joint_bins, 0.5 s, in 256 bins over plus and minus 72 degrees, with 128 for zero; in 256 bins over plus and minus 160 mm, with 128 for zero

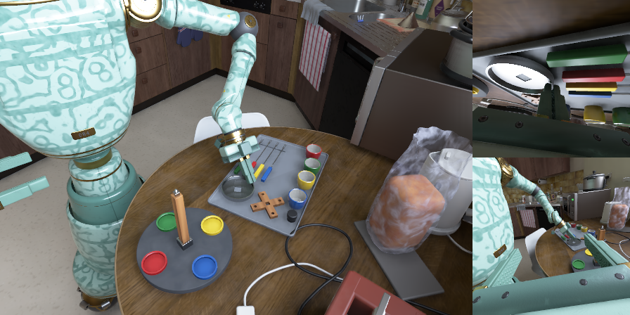R joints 30 48 -35 107 -68 79 -110, 376 -107 262, -22 97 -7, 97 22 11, 110. L joints 33 76 -76 115 13 -47 101, 410 388 24, 63 3 -78, -6 100 0, 2. Torso joints 327. Base. Camera 938 8 648, -65 41 -64, 52 85 1

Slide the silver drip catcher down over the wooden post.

128 128 128 128 128 128 128 255 129 130 129 132 131 126 127 0 128 128 128 128
